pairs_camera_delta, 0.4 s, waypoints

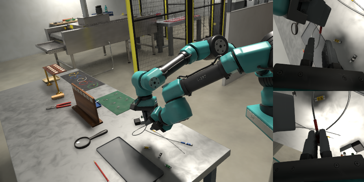R 58 132 1000, 17 96 23, -90 6 43, 9. L 66 145 929, -49 37 79, 72 69 12, 20. Camera 673, -11 -90 -42

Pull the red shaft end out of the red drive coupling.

R: position x=+0 y=+0 z=+0 grip=-9 | L: position x=-21 y=+21 z=+33 rotation rx=+0.5 ry=-0.2 rz=-0.9
